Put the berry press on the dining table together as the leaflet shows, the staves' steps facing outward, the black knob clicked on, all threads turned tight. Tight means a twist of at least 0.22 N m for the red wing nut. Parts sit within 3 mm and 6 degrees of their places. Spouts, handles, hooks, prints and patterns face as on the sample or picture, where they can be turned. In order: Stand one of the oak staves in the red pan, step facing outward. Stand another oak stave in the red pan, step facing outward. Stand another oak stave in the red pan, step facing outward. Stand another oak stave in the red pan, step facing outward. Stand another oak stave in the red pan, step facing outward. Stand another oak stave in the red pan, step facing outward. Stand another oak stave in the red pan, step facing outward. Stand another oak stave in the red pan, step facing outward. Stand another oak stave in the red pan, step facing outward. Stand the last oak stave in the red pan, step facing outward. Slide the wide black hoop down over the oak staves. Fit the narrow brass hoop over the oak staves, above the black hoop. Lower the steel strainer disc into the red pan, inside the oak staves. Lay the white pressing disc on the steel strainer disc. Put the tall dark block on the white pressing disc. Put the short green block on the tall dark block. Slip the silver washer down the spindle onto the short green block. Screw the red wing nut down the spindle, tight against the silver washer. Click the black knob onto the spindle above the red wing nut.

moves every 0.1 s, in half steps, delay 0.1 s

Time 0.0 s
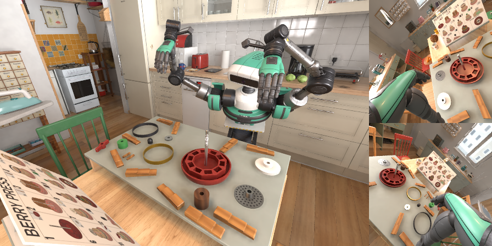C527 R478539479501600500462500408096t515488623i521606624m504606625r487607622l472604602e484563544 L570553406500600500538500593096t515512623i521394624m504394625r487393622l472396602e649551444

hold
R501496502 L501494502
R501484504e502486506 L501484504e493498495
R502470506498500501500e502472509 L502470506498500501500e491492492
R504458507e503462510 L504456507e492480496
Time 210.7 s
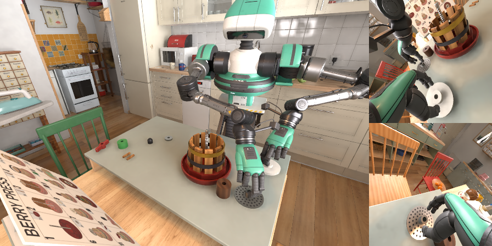C527 R548611352499600500502500400040t515519624i524574625m506573625r490540566l478539560e502557449 L581611387500600500572500570051t515486624i524420625m506419625r490459566l479461559e681548418

R500526500
R500526500
R501522502
R501514502
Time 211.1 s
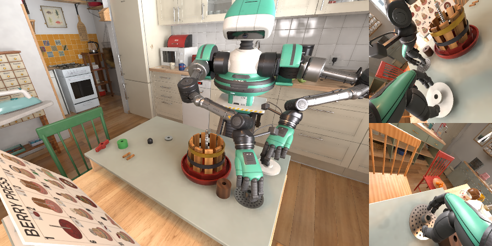C527 R548616352499600500502500400040t515519624i524574625m506573625r490540566l478539560e503559449 L581611387500600500572500570051t515486624i524420625m506419625r490459566l479461559e681548418

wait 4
R500498500
hold
R500498500
hold
hold
R500498500t500505500i500495500m500495500
Rt500511500i500489500m500490500
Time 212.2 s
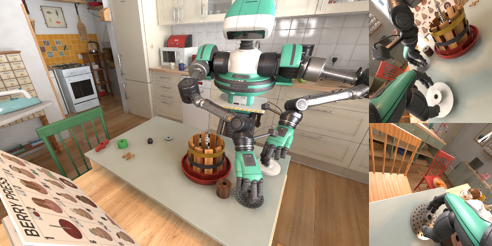C527 R548617352499600500502500400040t515519624i524574625m506573625r490540566l478539560e504560449 L581611387500600500572500570051t515486624i524420625m506419625r490459566l479461559e681547418

Rt500511500i500488500m500489500
Rt500509500i500495500m500496500
Rt500502500i500496500m500497500
Rt500506499i499495499m500496499
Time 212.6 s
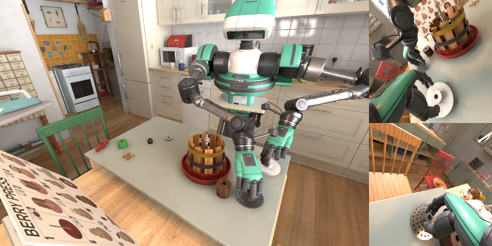C527 R548617352499600500502500400019t515529624i524564626m506563625r490540566l478539560e504560449 L581611387500600500572500570051t515486624i524420625m506419625r490459566l479461559e681548418

Rt503526490i498485495m499486494r500501498l501501498
Rt505541478i496477490m499480489r500500497
Rt505537481i497480491m499483491l501501497
Rt504533484i497480492m499484492r500500497
Rt503526489i498484494m498486494r500500497l501500498
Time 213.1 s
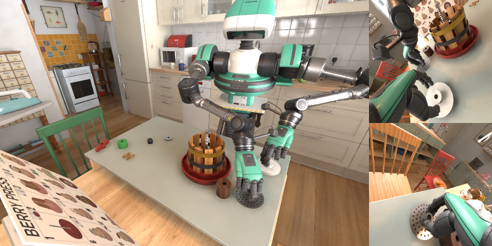C527 R548617352499600500502500400014t515532623i523562625m508561624r490540564l479540558e504560449 L581611387500600500572500570051t515486624i524420625m506419625r490459566l479461559e681548418

Rt502518494i498489497m499490497r500500497l500500498
Rt502513496i498492498m499493498r500500497l500500498
Rt502510497i499493498m499495498l500500498
R500500500t501507498i499494498m499497498r500501497l500501498
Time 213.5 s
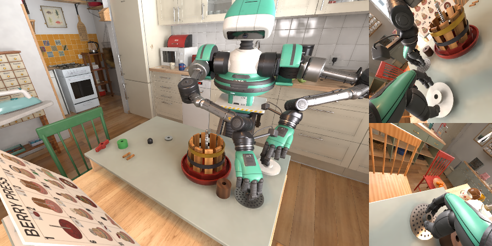C527 R548617352499600500502500400015t515531624i524562626m507561625r490540560l479540555e504560449 L581611387500600500572500570051t515486624i524420625m506419625r490459566l479461559e681547418

Rt501505499i499495499m500498499l500501498
Rt501508498l500501498
Rt502512497i498493498m500496499r500501499
Rt502513497
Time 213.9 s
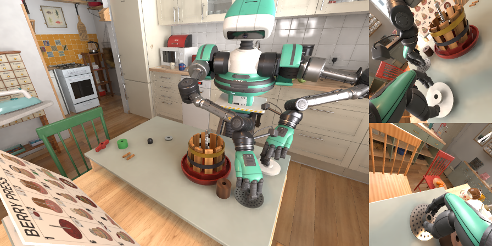C527 R548617352499600500502500400017t515530624i524562626m507561625r490541558l478541552e504560449 L581611387500600500572500570051t515486624i524420625m506419625r490459566l479461559e681547418

R500496500m499495499r500501499
R501486502r499501499l500501499
R499470507t501511497i499493498
R497448517t501510497m500496498r499501499e472476502
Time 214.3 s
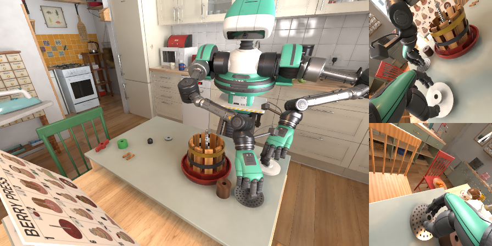C527 R549615353499600500502500400016t515530624i523562626m506561625r490542556l478542551e504560449 L581612387500600500572500570051t515486624i524420625m506419625r490459566l479461559e681548418

R490428531t501509497i499494498m500497498e457468507
R489410547t501508498e447464514
R488400559500502500500t501509498e443462520
R487396566t501513497i499492498m500496499e444460522
